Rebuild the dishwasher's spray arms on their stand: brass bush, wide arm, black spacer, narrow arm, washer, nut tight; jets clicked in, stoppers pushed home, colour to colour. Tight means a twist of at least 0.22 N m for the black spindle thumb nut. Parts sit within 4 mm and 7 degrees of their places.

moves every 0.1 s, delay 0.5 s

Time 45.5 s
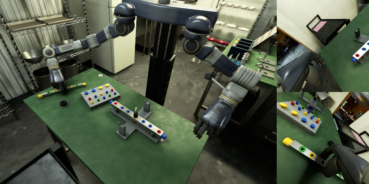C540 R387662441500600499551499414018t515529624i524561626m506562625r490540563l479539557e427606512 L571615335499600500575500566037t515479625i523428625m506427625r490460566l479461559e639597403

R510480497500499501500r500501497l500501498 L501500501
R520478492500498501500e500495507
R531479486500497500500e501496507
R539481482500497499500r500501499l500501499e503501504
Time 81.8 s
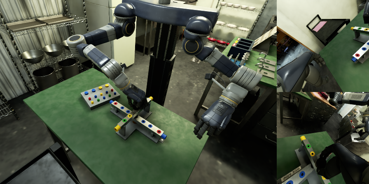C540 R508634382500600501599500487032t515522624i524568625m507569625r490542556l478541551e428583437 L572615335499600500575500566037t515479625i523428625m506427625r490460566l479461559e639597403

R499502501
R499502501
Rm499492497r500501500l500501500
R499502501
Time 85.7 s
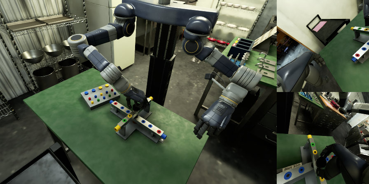C540 R508634382500600500595500531042t515518624i523575625m506575626r490540563l478540557e435580429 L571615335499600500575500566037t515479625i523428625m506427625r490460566l479461559e639597403

R499499502499468501500
R499500502500478500500
R499500501500488500500
hold
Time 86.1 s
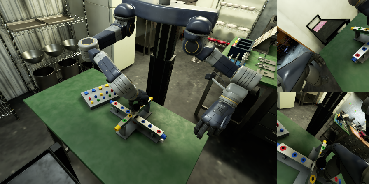C540 R508634382501600500549499587043t515518624i523575625m506576626r490541566l478540559e452577416 L572615335499600500575500566037t515479625i523428625m506427625r490460566l479461559e639597403

R499500501499499501500
hold
R500499502500500500500
Rt500505500i500496500m500495500
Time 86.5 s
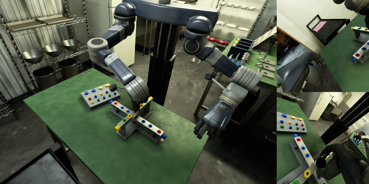C540 R508634382501600500515499599043t515518624i523575625m506576626r490541566l479540559e461575413 L572615335499600500575500566037t515479625i523428625m506427625r490460566l479461559e639597403

R499500502500502500500
R499500502500504500500t500505500i500496500m500494500
R500499502500505500500t500499500i500496500m500494500
R500499502500510500500i500496500m500499500e494499502
R499500501500518500500i500496500
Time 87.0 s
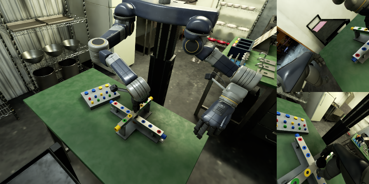C540 R508634382500600500514500599042t515518624i523575625m506575626r490541566l479540559e461575413 L572615335499600500575500566037t515479625i523428625m506427625r490460566l479461559e639597403

R499500501499528500500i500498500
R500500501499538500500t501509499i500497499m500493498r500500499e468508516
R500500501500544499500t502518496i499493498m500489496r500500497l500500498e462505521
R500499501500547499500t502524494i498489497m499487495
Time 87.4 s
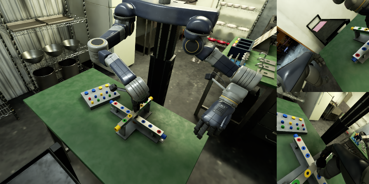C540 R508634382500600500521500598035t514520625i524570625m506570626r490541566l479540559e459575413 L572615335499600500575500566037t515479625i523428625m506427625r490460566l479461559e639597403

R499499501500547500500t502522494r500500497l501500497
R499499501500547500500r500500497e465503530
R499499501499547500500r500500497l501501498
R499499501499546500500m500487496r500500497l500500498e473488526
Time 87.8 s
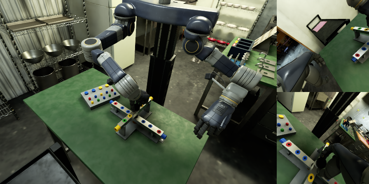C540 R508634382499600500564501577033t515521624i524568625m506569626r490541566l479540559e446578420 L571615335499600500575500566037t515479625i523428625m506427625r490460566l479461559e639597403

R499499501499543500500
R499499501500538500500r500501497l500500498e487471512
R499499501500535500500
R498499501499533500500
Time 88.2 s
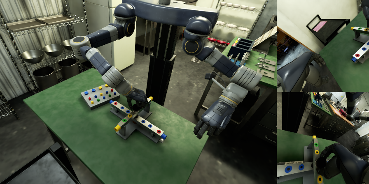C540 R508634382499600500599501515031t515523624i524568625m505569625r490540562l479540556e430580433 L572615335499600500575500566037t515479625i523428625m506427625r490460566l479461559e639597403

R498499502499531500500t501520495r499501498l500501498e502481499
R498499502500530501500e501508498
R498499502500529501500e502529497 Le499500499
R498499501500528501500
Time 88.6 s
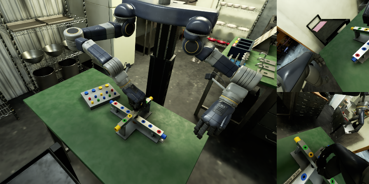C540 R508634382500600500592500460031t515523624i524568625m505569626r490541559l479540554e424572439 L572615335499600500575500566037t515479625i523428625m506427625r490460566l479461559e639597403

R498499501500521501500
hold
R498499502500502501500
hold
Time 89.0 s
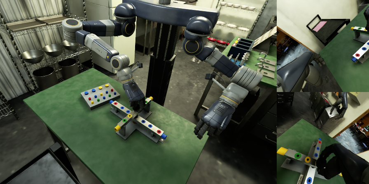C540 R508634382500600500558500419031t514523624i524568625m505569626r490542556l478541551e424569439 L572615335499600500575500566037t515479625i523428625m506427625r490460566l479461559e639597403

R499499502500500500500
hold
hold
hold
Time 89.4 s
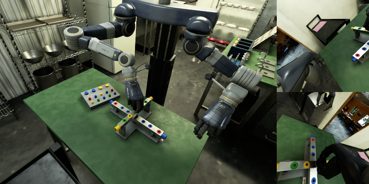C540 R508634382501600500537500407031t514523624i524568625m505569626r490542556l478541551e425573437 L572615335499600500575500566037t515479625i523428625m506427625r490460566l479461559e639597403

hold
R498499502500499501500t501511498i499494499m500492498
R498499502500498502500t500501500i500499500m500499500
R498499502500496502500t500499500i500501500m500501500
R498500501500492501500t500498500i500502500m500502500
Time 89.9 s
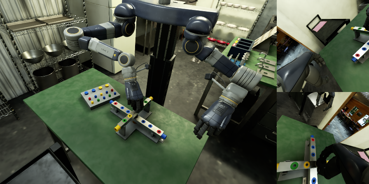C540 R508634382501600500537499407031t514523624i524568625m505569626r490542556l478541551e425573438 L572615335499600500575500566037t515479625i523428625m506427625r490460566l479461559e639597403

R498500502500481501500t500496500i500503500m500503500
R499500502501471501500t500495500i500504500m500505499r500499502l500499501e495485505
R499500501500468500500t500498500i500504500m501504499r500499504l500499503e497486502
R499500500499468500500i500502500m501502499
R500499501500467500500m501500500r500499506l501499506e501513499
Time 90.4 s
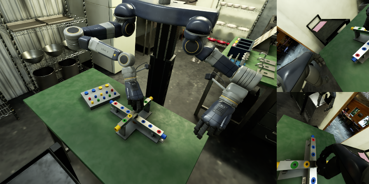C540 R508634382500600500542500409034t514522624i524571626m505571627r490542556l478541551e425572438 L572615335499600500575500566037t515479625i523428625m506427625r490460566l479461559e639597403

R500499502500464499500m500499500
R500500502500461499500r500500504e511524489
R500500502500457500500r500500502l500500502
R500499501499453500500r500500502e525512474
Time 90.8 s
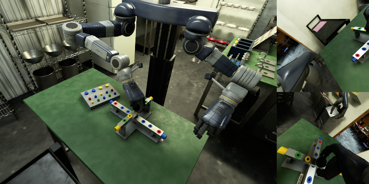C540 R508634382499600500571501430042t514518624i524575626m506576626r490541558l478540552e423567440 L571615335499600500575500566037t515479625i523428625m506427625r490460566l479461559e639597403

R500500501500451500500
R500499501500450500500e537499468
R500499502499450500500t501500500
R499500502499450501500e543491471
